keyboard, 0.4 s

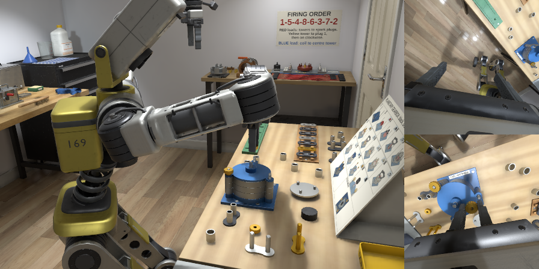R 143 400 973, 0 100 -1, 33 1 94, 27. L -33 137 1342, 0 100 0, 24 0 -97, 110. Base. Camera 1366, -1 35 94, 100 3 0

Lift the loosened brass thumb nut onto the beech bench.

R> a21 f20 w62 e40 x27
